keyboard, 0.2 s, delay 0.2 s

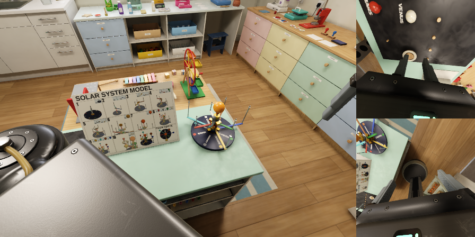R 327 209 167, 0 100 0, 81 0 -59, 110. L -534 571 265, 25 97 2, -10 1 100, 37. Base. Head 36 48. Camera 680, 0 74 67, 100 0 0

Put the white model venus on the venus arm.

L> a20 f11 s12 e1
